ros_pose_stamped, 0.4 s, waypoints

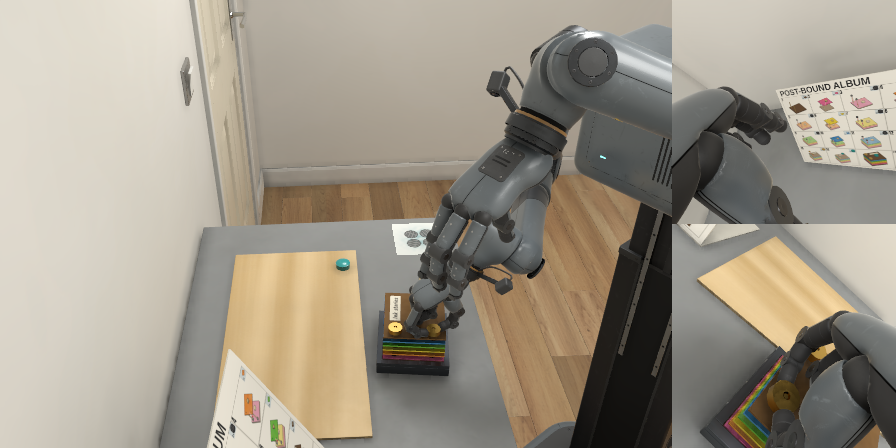R 396 -187 935, 0 2 -100, 86 -51 -1, 9, tips 16 28 108, 25 62 109, 6 44 65, -13 42 57. L 603 60 1367, 0 0 -100, -100 0 0, 96, tips 17 13 122, 29 -106 123, 6 -107 125, -18 -107 121. Base. Camera 1103 476 1858, -49 -66 -58, -79 61 -3
right_pose: {position: {x: 0.3957, y: -0.1870, z: 0.9346}, orientation: {x: -0.869, y: -0.494, z: -0.005, w: 0.010}}
right_gripper: {position: 0.0089}
right_thumb: {thumb_x: 0.0161, thumb_y: 0.0280, thumb_z: 0.1075}
right_index: {index_x: 0.0254, index_y: 0.0624, index_z: 0.1088}
right_middle: {middle_x: 0.0056, middle_y: 0.0444, middle_z: 0.0645}
right_ring: {ring_x: -0.0135, ring_y: 0.0420, ring_z: 0.0571}
left_pose: {position: {x: 0.6031, y: 0.0597, z: 1.3674}, orientation: {x: 0.707, y: -0.707, z: 0.000, w: 0.000}}
left_gripper: {position: 0.0960}
left_thumb: {thumb_x: 0.0169, thumb_y: 0.0126, thumb_z: 0.1220}
left_index: {index_x: 0.0291, index_y: -0.1060, index_z: 0.1235}
left_middle: {middle_x: 0.0056, middle_y: -0.1069, middle_z: 0.1246}
left_ring: {ring_x: -0.0180, ring_y: -0.1070, ring_z: 0.1210}
base: {forward: 0.0000, left: 0.0000, turn_left: 0.000}

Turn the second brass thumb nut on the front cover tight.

right_pose: {position: {x: 0.3937, y: -0.1856, z: 0.9355}, orientation: {x: -0.958, y: -0.287, z: -0.004, w: 0.003}}
right_gripper: {position: 0.0000}
right_thumb: {thumb_x: 0.0187, thumb_y: 0.0352, thumb_z: 0.1044}
right_index: {index_x: 0.0244, index_y: 0.0534, index_z: 0.1045}
right_middle: {middle_x: 0.0056, middle_y: 0.0444, middle_z: 0.0644}
right_ring: {ring_x: -0.0133, ring_y: 0.0420, ring_z: 0.0571}
left_pose: {position: {x: 0.6035, y: 0.0595, z: 1.3671}, orientation: {x: 0.707, y: -0.707, z: 0.000, w: 0.000}}
